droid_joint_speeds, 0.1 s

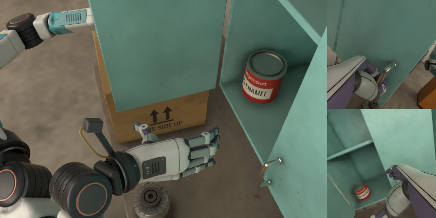R joints 117 113 -53 136 -90 80 -81, 286 -406 711, 76 44 -48, 54 -83 9, 93, tips 15 -27 112, 21 121 107, 4 122 112, -13 122 109, -30 119 84. L joints 78 27 -68 92 137 -65 14, 390 -95 525, -81 -37 -44, -42 91 -1, 0, tips 14 -45 120, 21 -50 120, 3 -48 120, -12 -53 120, -28 -50 106. Torso joints 649. Camera 32 -644 1231, 42 44 -80, 69 -72 -4

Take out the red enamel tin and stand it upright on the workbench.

[-0.41, -0.32, -0.37, -0.06, -0.60, -0.33, 0.42, 0.00, 0.005, 0.095, 0.044, 0.000, -0.039, 0.018, 0.000, -0.030, 0.012, 0.000, 0.000, 0.000, 0.001, -0.011, 0.007, 0.00, 0.00, 0.00, 0.00, 0.00, 0.00, 0.00, 1.00, 0.000, 0.000, 0.000, 0.000, 0.000, 0.000, 0.000, 0.000, 0.000, 0.000, 0.000, 0.000, 0.000, 0.000, 0.000, 0.000]
